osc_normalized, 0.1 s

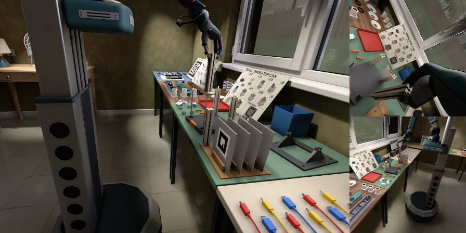R 475 -14 1058, 8 -26 -96, 95 31 0, 18, tips 15 30 124, 23 63 125, 7 64 125. Base. Camera 167 -769 1095, 19 91 -36, 98 -19 5

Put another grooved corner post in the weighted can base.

[-0.005, -0.007, -0.005, 0.005, -0.013, -0.013, 0.92, 0.000, 0.000, 0.000, 0.000, 0.000, 0.000, 0.000, 0.000, 0.000, 0.000, 0.000, 0.000]
